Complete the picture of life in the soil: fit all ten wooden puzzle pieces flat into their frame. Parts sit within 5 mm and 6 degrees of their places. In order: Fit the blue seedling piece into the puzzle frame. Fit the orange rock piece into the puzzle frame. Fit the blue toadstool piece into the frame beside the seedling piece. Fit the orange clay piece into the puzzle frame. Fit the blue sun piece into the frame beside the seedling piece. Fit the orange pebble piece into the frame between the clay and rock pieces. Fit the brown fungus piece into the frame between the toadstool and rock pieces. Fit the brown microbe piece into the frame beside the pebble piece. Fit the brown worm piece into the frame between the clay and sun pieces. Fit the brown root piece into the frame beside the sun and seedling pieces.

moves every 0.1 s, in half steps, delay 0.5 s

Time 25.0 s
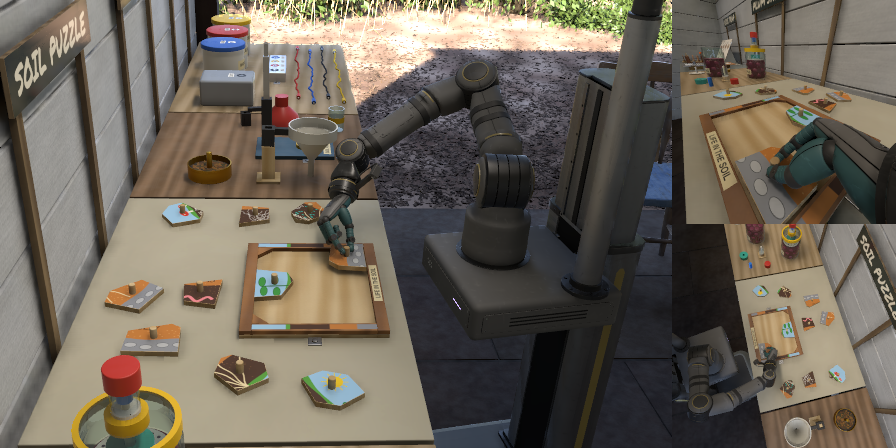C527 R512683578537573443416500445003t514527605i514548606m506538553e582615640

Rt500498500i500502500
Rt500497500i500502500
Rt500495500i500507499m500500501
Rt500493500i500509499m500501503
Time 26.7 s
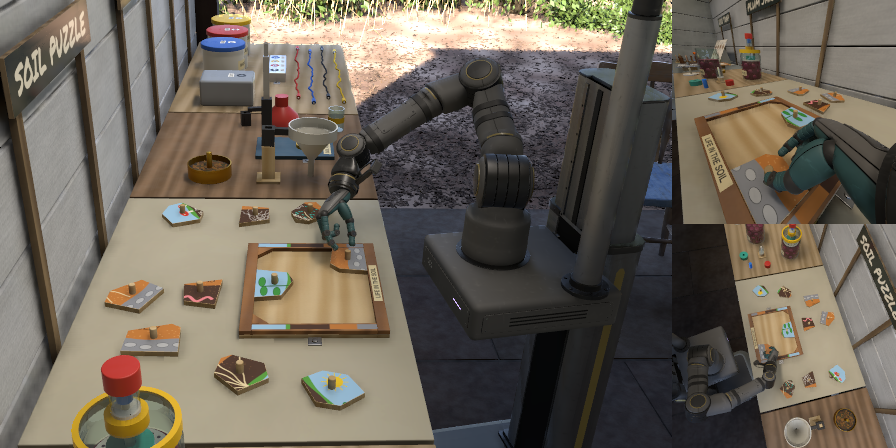C527 R510679580534574441414499449015t513520605i513559606m506536562e584613639

R368498602500574500500
R368500602500574500500
R368502600500574500500
R367502598500574502500
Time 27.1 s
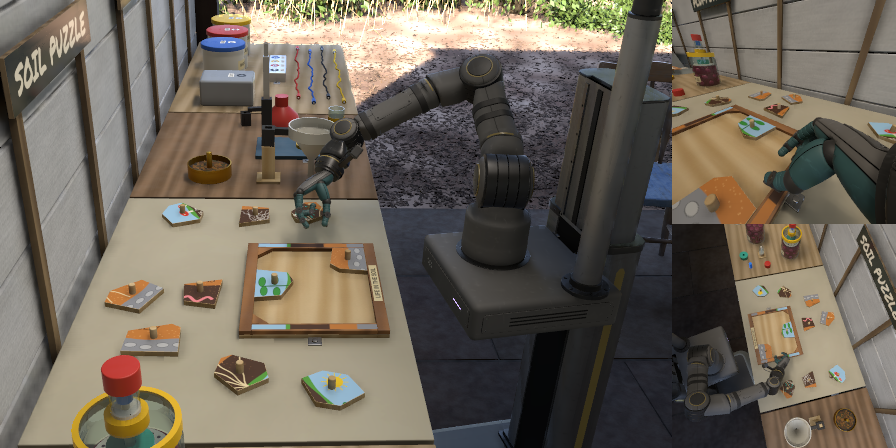C527 R494674592516574434403500476015t513520605i513559606m506537562e583611638

R367504598500576502500
R369506596500574502500
R376508590500570502500
R387510579500564502500
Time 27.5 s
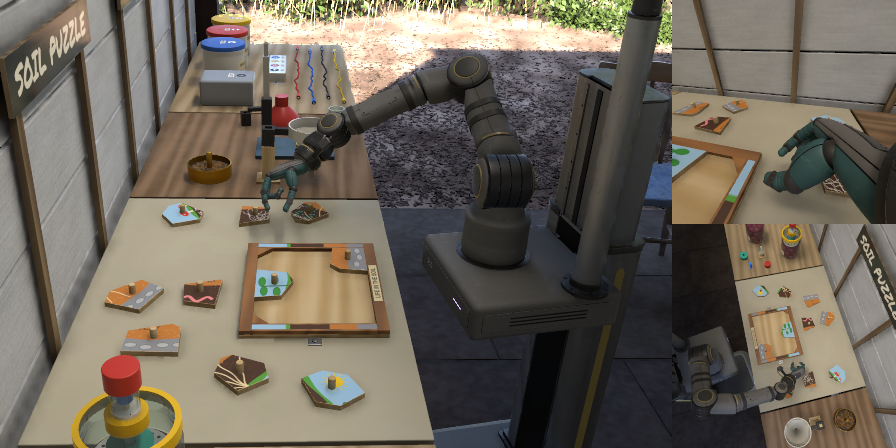C527 R473674608490573432401500514015t513520605i513559606m506537562e575610636

R405510564502554501500
R425510549502542501500
R450510531502528501500
R469512518502516501500
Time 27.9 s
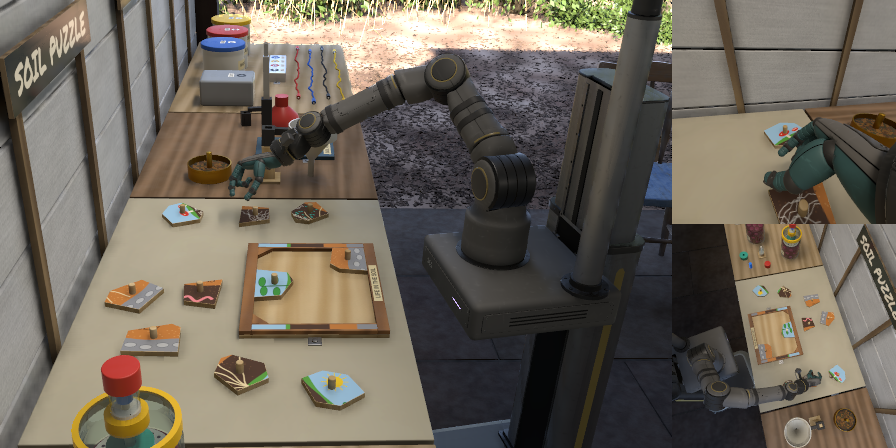C527 R452675624465572440414501551015t513520605i513559606m506537562e562609631

R485512508
hold
hold
R500502500
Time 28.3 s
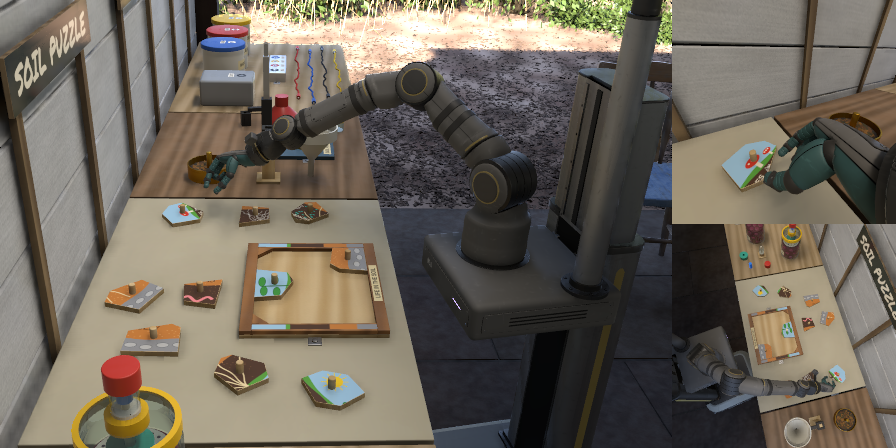C527 R436676635449572453433501574015t513520605i513559606m506537562e547611621

hold
hold
hold
R485510489
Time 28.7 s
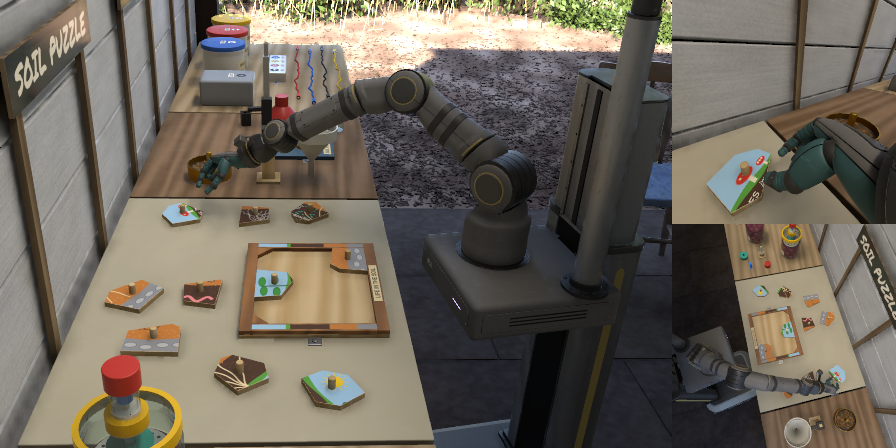C527 R432678638445572457438500579015t513520605i513559606m506537562e543613618

R468522477
R452532462
R444538456
R449534461
R461526468t500504500i500497500
R477518481t500506500i500494500
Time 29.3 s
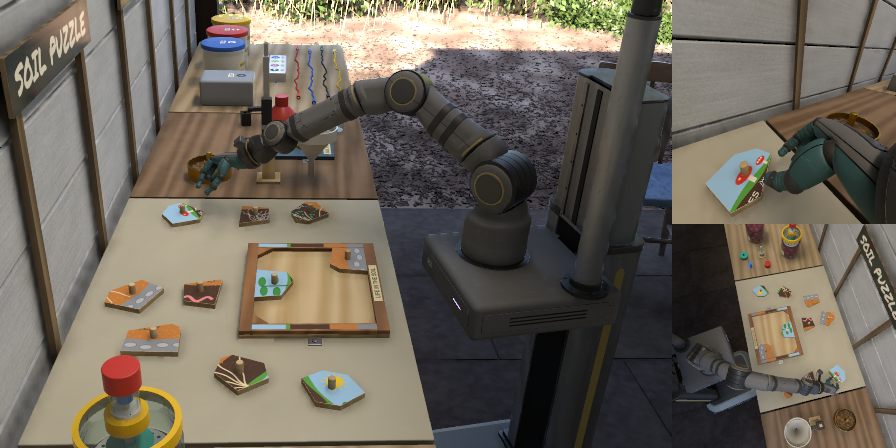C527 R432679637445572457439500579015t513520605i513559606m506537562e543613618

R487512491t500506500
R495508497t500506500i500494500
Rt500506500i501494500
Rt500506500i501494500
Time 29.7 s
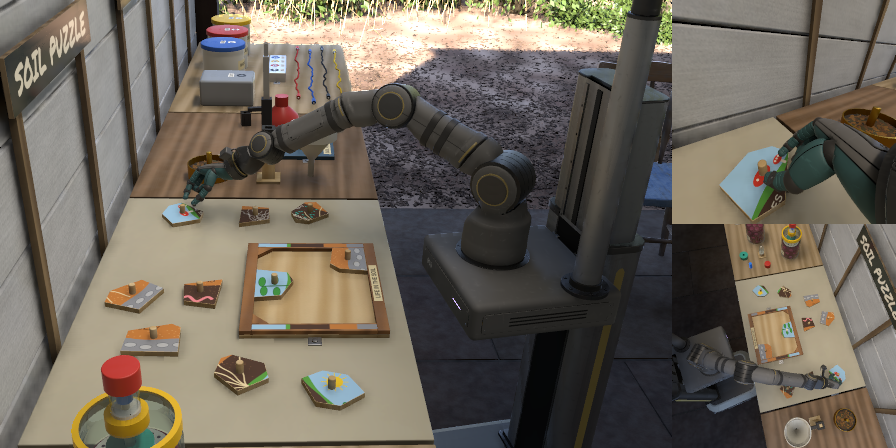C527 R424684632446572457438500579015t513520605i513559606m506537562e536619613

R500500500t500503499
Rt500505498i500495498
Rt500509496i501491496m500500497
hold
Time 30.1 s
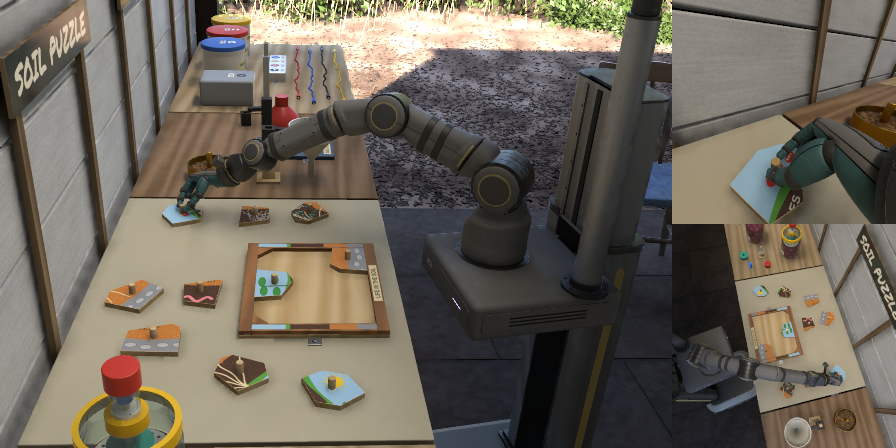C527 R421687629445572457438500579006t513526605i513553606m506537562e533623610

Rt501510497i502491497
R500498500m500500497
R500488500
R502476500500502500500
R505458497m500500497
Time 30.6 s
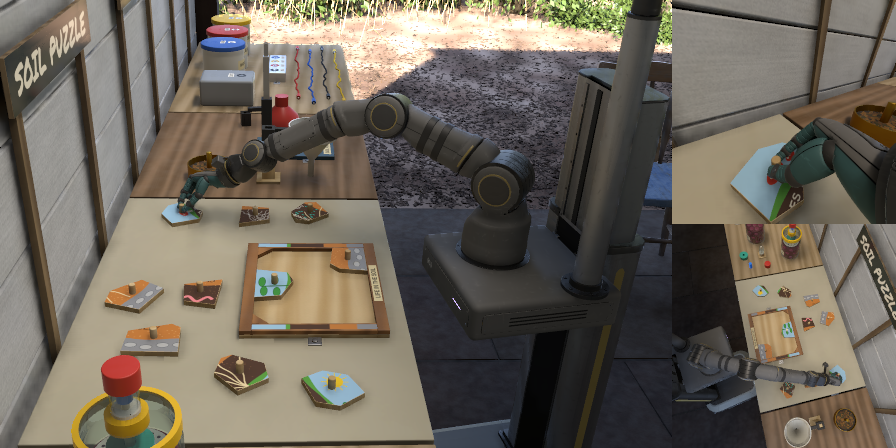C527 R421687629445572457438500579002t513529605i513550605m506537561e533623610

R513442487500504500500
R533436467500508500500
R557436445500514498500m500500498
R586448421500522498500
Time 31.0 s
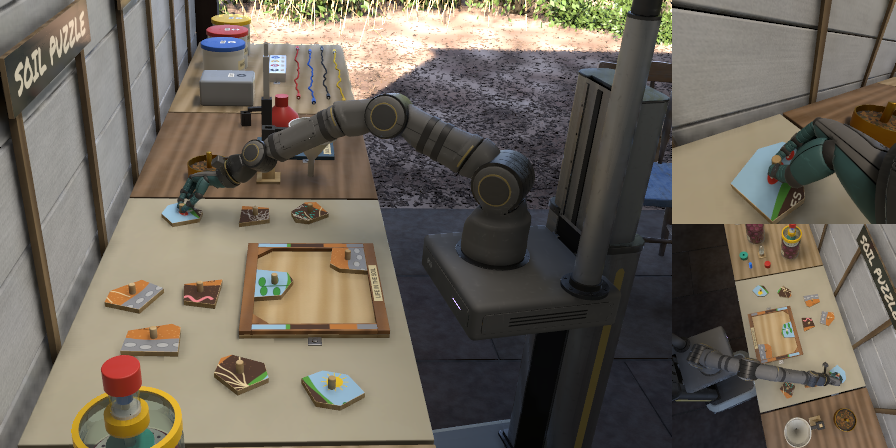C527 R421687629445572457438500579001t513530604i514550605m506537557e533623610

R608460402500530500500
R626474391500534500500
R633480387500536500500
R635486387500536500500
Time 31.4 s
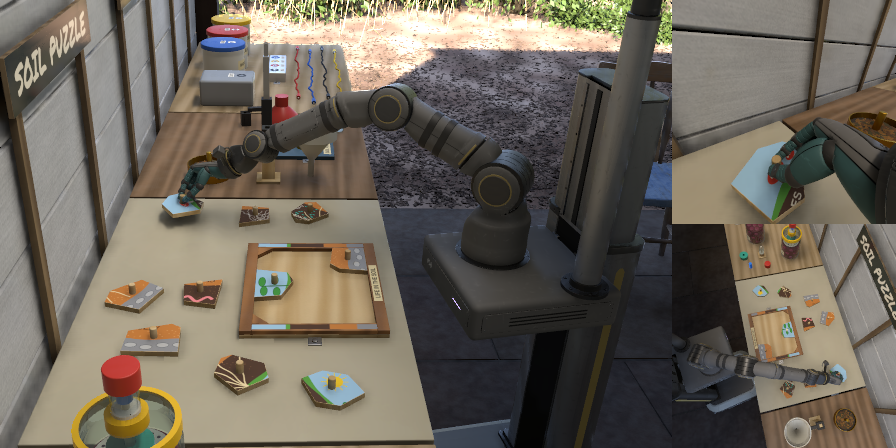C527 R423679628445572458440500580001t513530604i514550605m506537555e535616608

R635490385500538500500e594450368
R635498385498538500500e597458407
R637508386500538500500
R630518392500536498500
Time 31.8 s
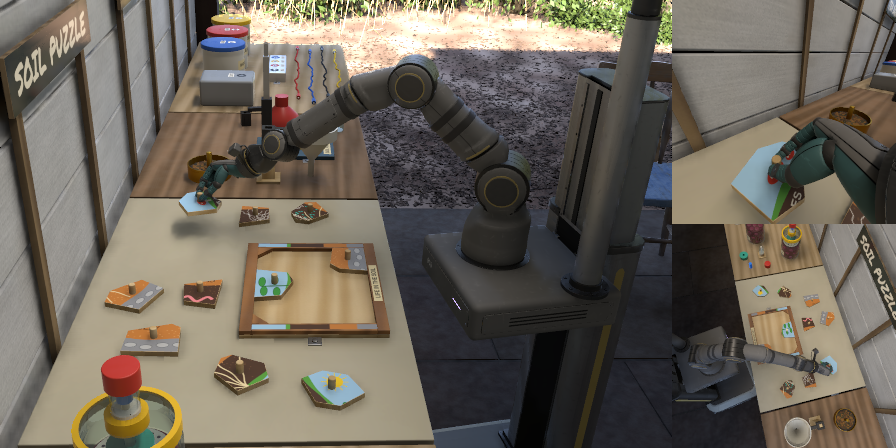C527 R437673614440572466451500587001t513530604i514550605m506537553e543598591

R619526399501532496500
R595536417501524496500
R571542437501518496500t502509497m500501499
R544544460
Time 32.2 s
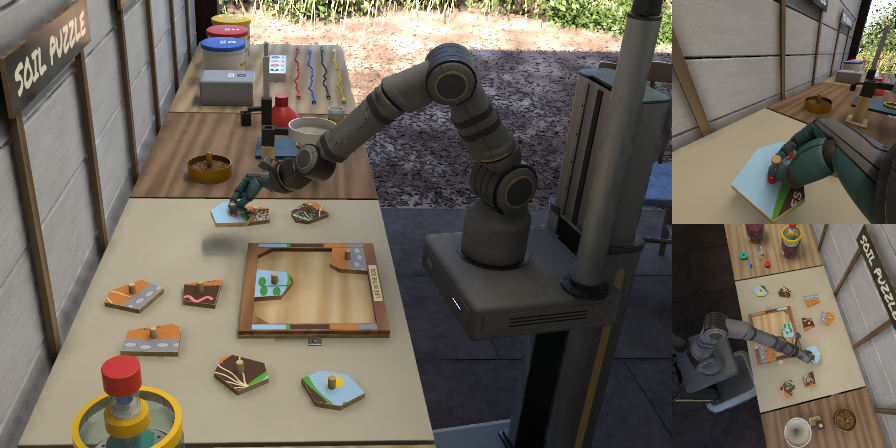C527 R457670596434571478468500595001t513530604i514550605m506537553e557588570

R524540480
R510530491500504500500
R503520497500502500500
hold
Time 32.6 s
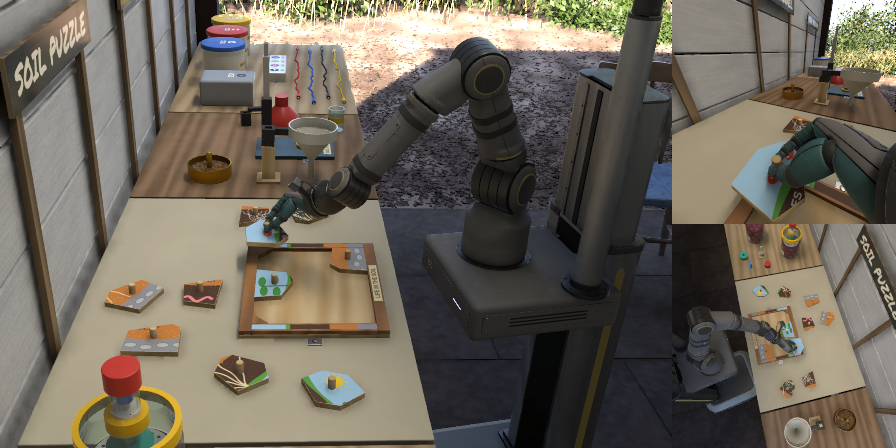C527 R475673580431571489485500599001t513530604i514550605m506537553e567585566

hold
hold
hold
hold
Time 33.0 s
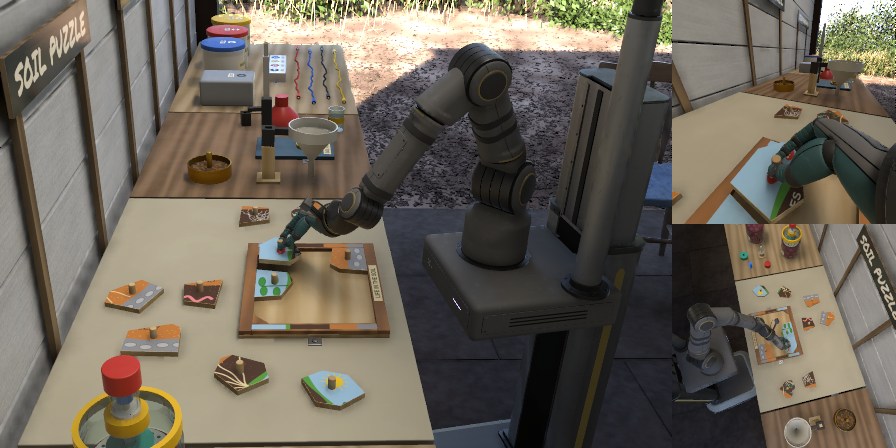C527 R481680576431572493490500599002t514530604i514550605m506538552e565587562

R500502500
R500506498
R500512498
R500516500
R498516500
R496516501
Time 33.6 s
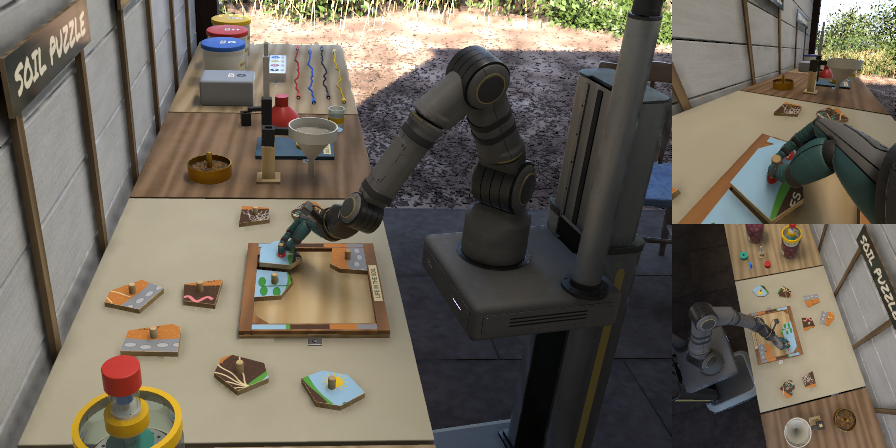C527 R481681575431572493490500600002t514530604i514550605m506538552e565587561

R492512502
R490510502t501506498i500493498
R490506502t500502499i500498499
Rt500499500i500501500
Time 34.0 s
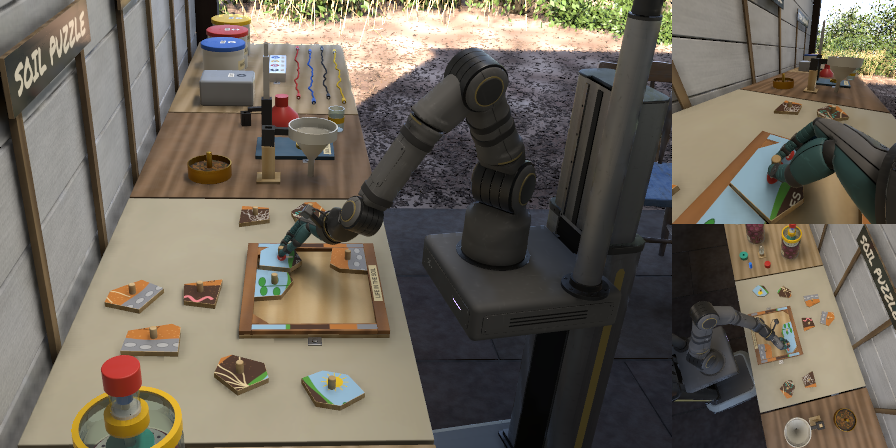C527 R481683575431572493490500600002t514530604i514550605m506538552e564588559

Rt500499500
Rt500498500i500502500
Rt500498500i500503500
Rt500494500i500506500m500500502
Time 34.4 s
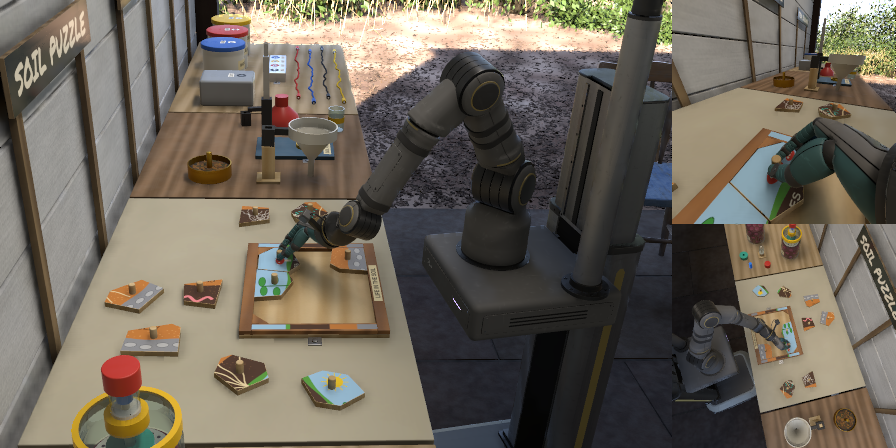C527 R480685575431572493490500600002t514530604i513550606m506538552e562589558

Rt500493500i500506500m500499505
Ri499504500
Rm500500505
R500498500m499500505
R500488500m499500505
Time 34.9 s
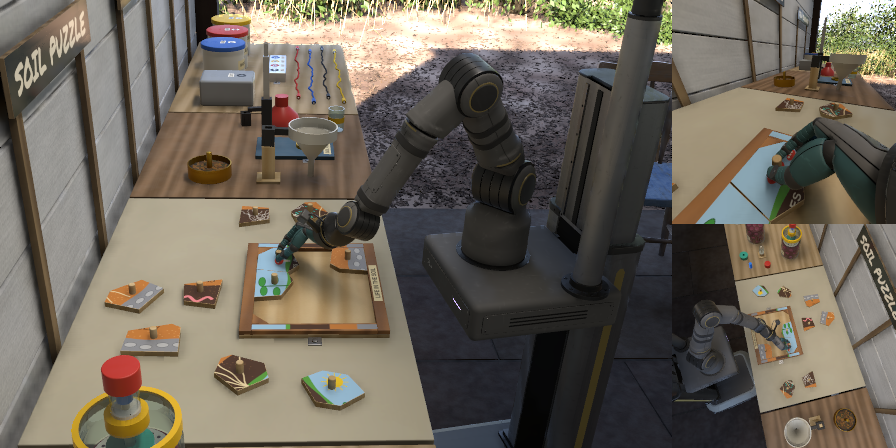C527 R480685575431572493490500600006t513527604i514553605m506538552e562590558

R497472497500498500500
R489454488500494500500
R475444473500486500500
R454448445500474500500
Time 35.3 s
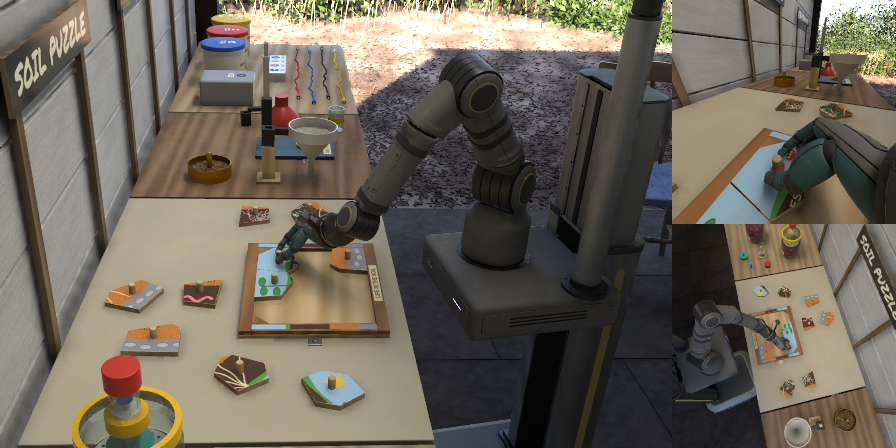C527 R480685575431572493490500600014t513521604i513558605m506537557e562590558

R434458421500462500500
R418470401500454500500
R407480389500448500500
R403490382499444502500
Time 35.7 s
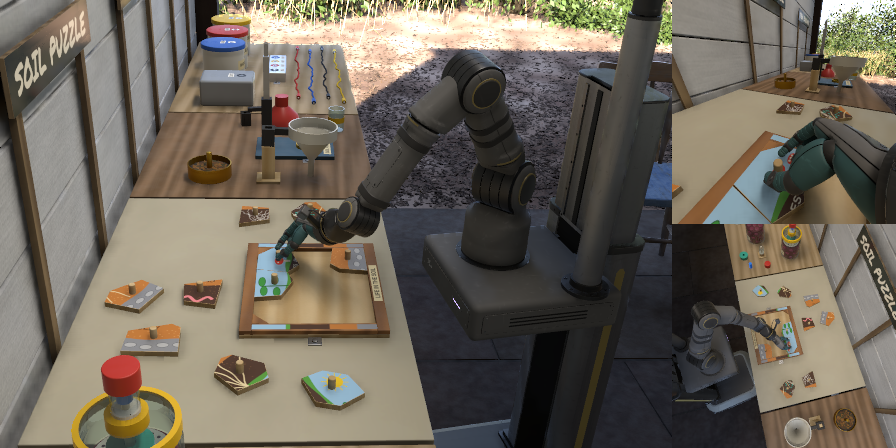C527 R479682574431572493489500599015t513520604i513558606m505537562e563588559

R401496380498444500500
R400500378498442500500
R401504380500444500500
R407508387500446500500e443556469
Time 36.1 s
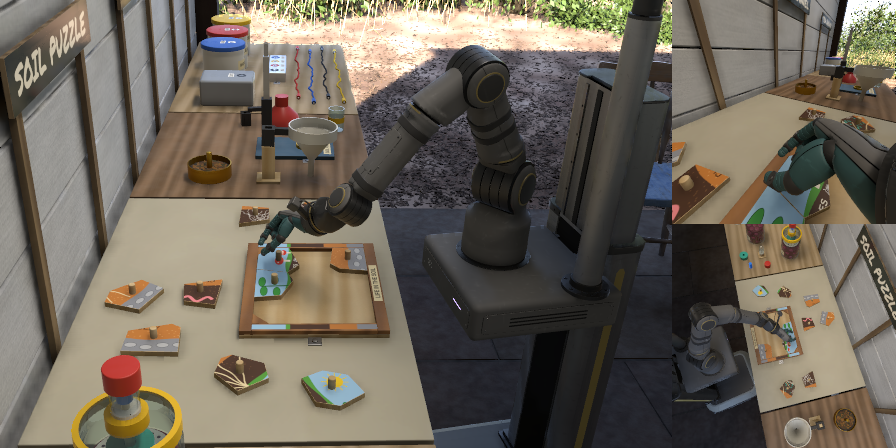C527 R471675564434572481473500596015t513520604i513558606m505537562e564587561

R415510397500452500500
R430514414498460500500
R445514435498470500500
R463518458498480500500
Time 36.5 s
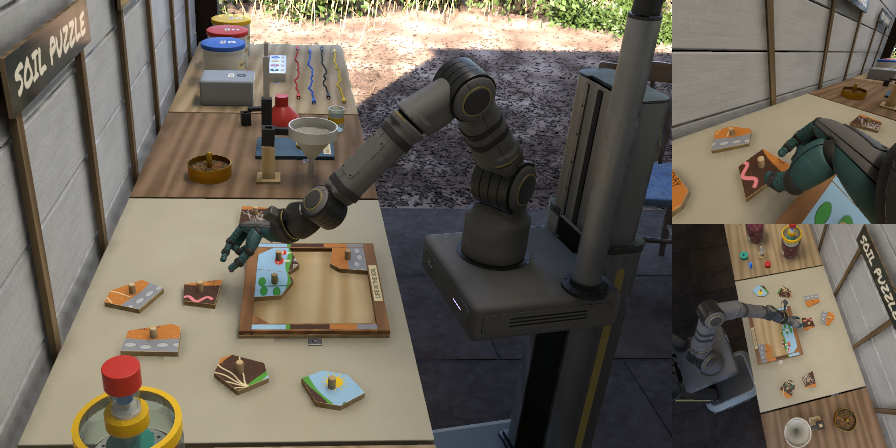C527 R456674545442572463446500584015t513520604i513558606m505537562e558592556

R477516475
R489512488
hold
R498502499
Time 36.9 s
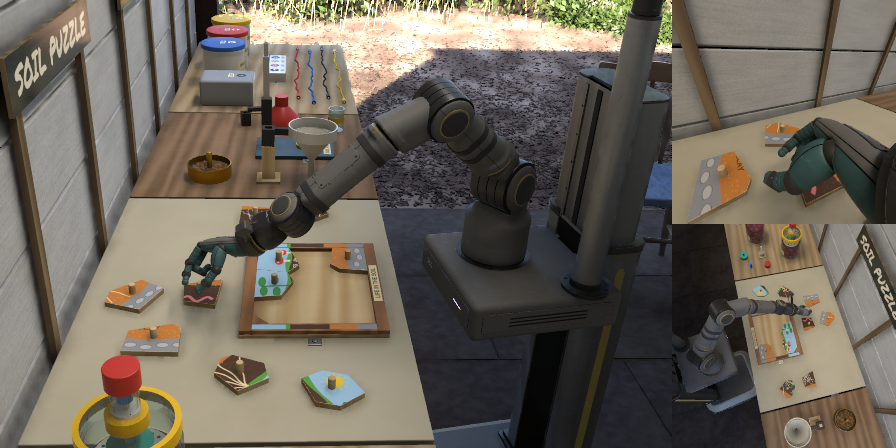C527 R443675528454573449426500567015t513520604i513558606m505537562e549601553

hold
hold
hold
R500500502
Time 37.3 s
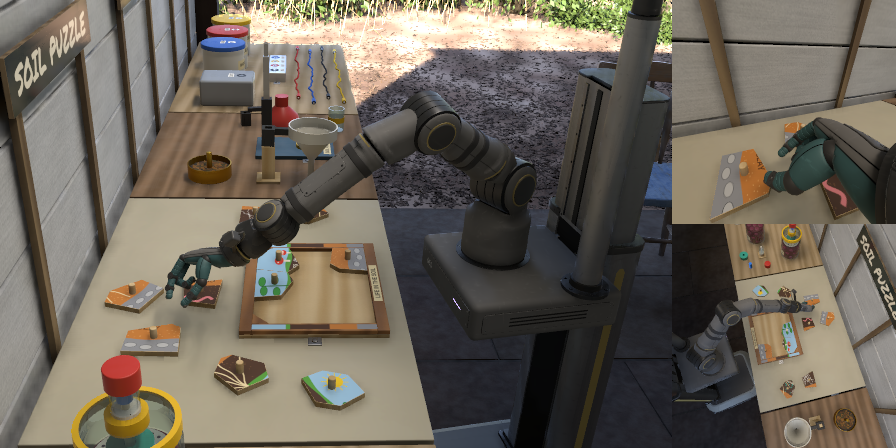C527 R438678522458572445421500561015t513520604i513558606m505537562e545606552

hold
R500500502500498500500
hold
hold
hold
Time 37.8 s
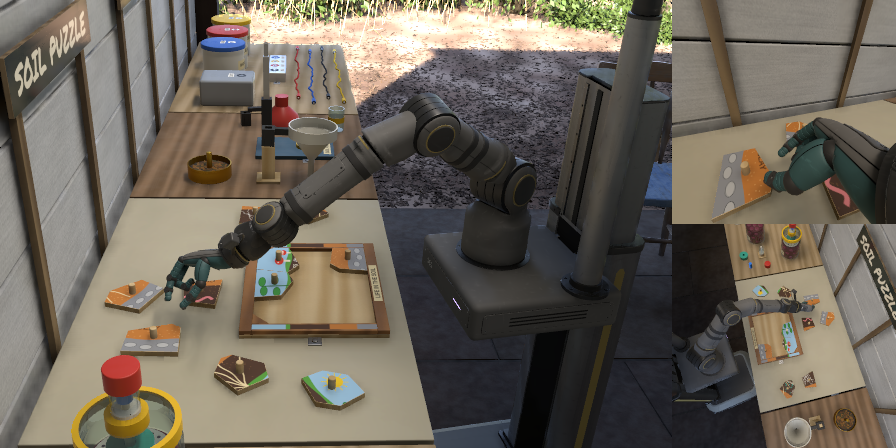C527 R438678522458572445421500561015t513520604i513558606m505537562e544606552

hold
R487508487
R474520471
R462532454
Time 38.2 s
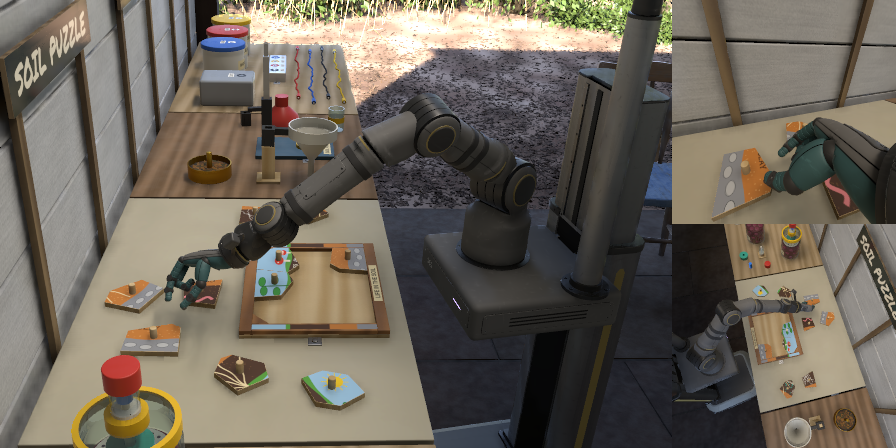C527 R438679522458572445420500560015t513520604i513558606m505537562e545606551

R456538447500502500500
R460532452
R469526466t500503500i500497500
R481518482t500505500i500494500
R492512492
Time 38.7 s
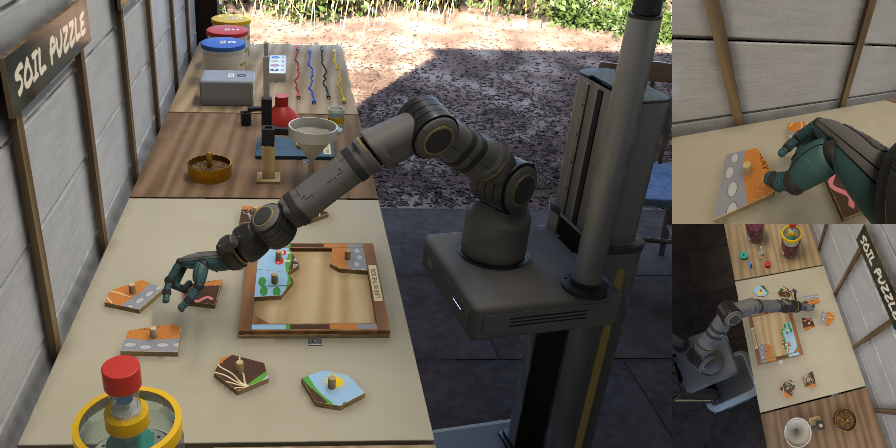C527 R437680520458572445420500560015t513520604i513558606m505537562e543608552

R497508497t499504500i500494500
Rt499504500i500494500
Rt500504500i501494500
Rt500504500i501493500
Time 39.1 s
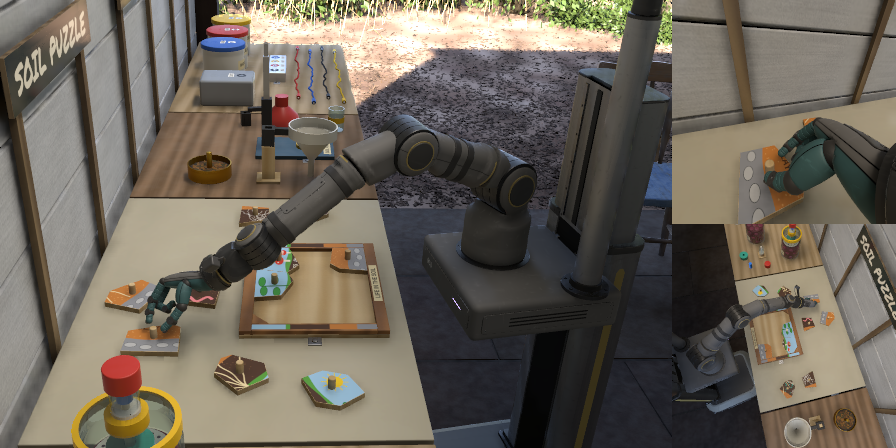C527 R431685512458572445420500561014t513521604i513558606m505537562e536617553

Rt500502500i500496499
Rt500506498i501493497m500500499
Rt501508497i502491496m500500497
Rt501509497
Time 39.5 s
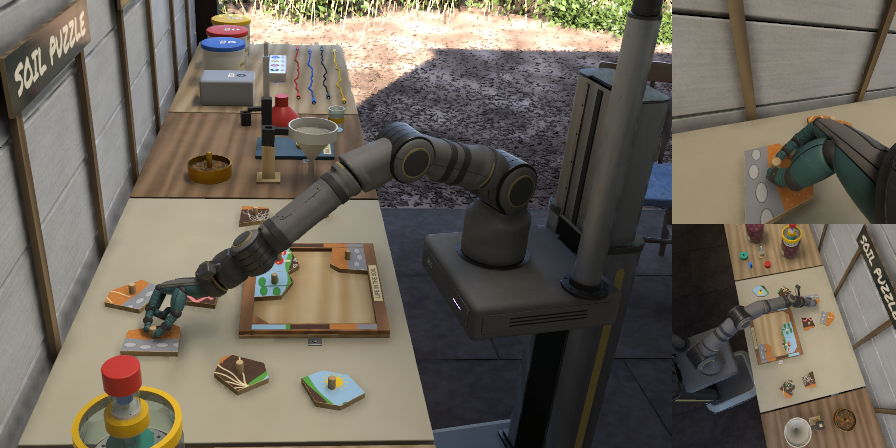C527 R430687511458572445421500561005t513526604i513551606m505537562e535620553

Rt501512497i502489497m500500497
Rm500500497
Rt500510498
R501498504i501488496m501500497
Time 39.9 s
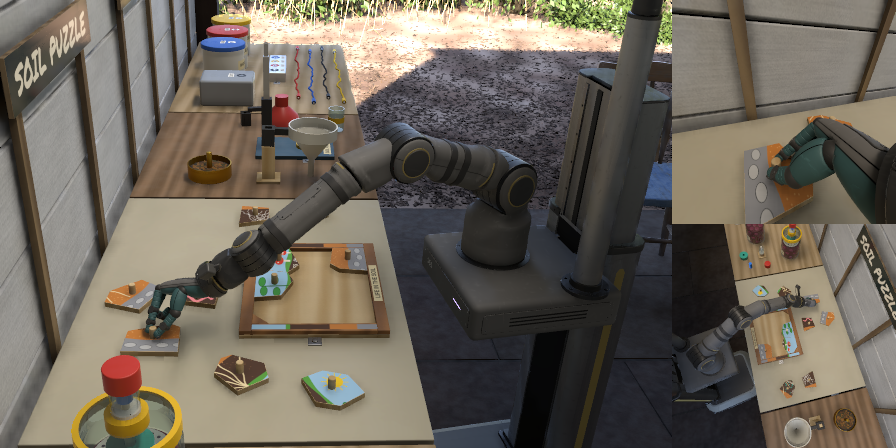C527 R430687511458572445421500561003t513527605i513548607m505537562e535620553

hold
hold
R500498502t502511497m500500498
hold
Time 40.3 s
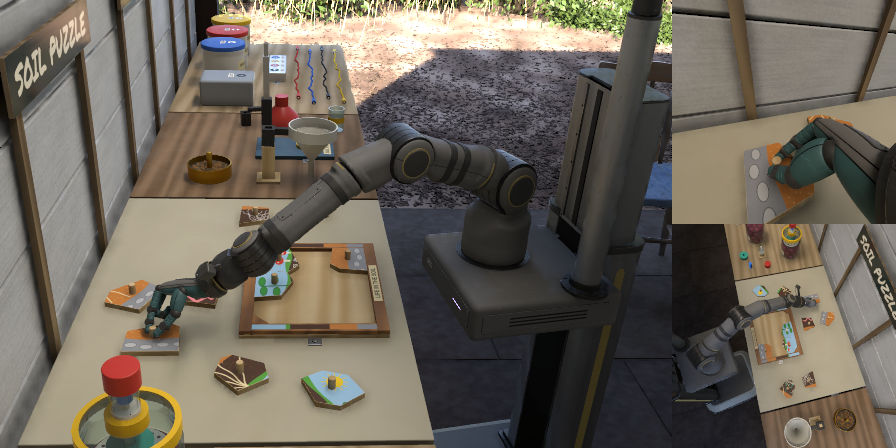C527 R430687511458572445421500561002t513529604i514548607m505537558e535620553

hold
R499488502m500501498
R500476502
R505458503500496500500
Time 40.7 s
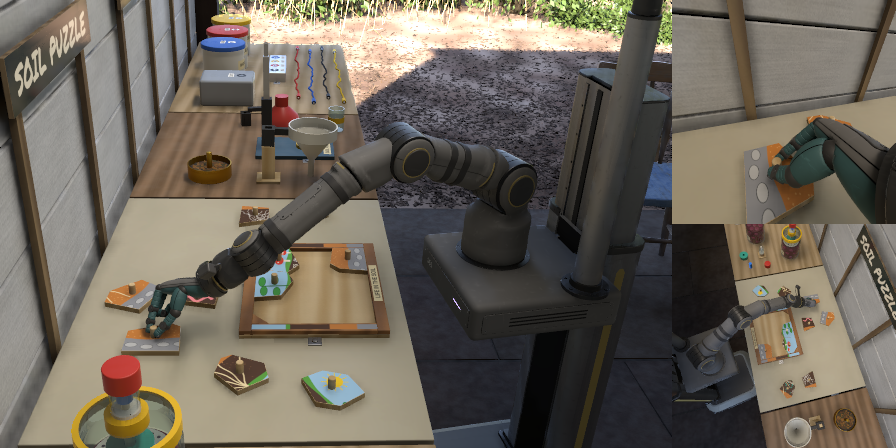C527 R430687511458572445421500561002t512528605i513547606m506537556e535619553

R515442504500490502500
R536436512500478502500
R557442521500466500500e551418508
R570458524500460498500e570430475
